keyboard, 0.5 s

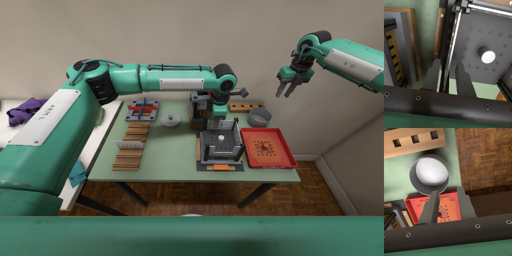R 412 393 524, 0 100 1, 100 0 -1, 30. L 99 452 407, 0 100 0, -2 0 -100, 26. Base. Head 0 50. Camera 577, 0 77 64, 100 0 0

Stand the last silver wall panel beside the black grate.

L> a1 r22
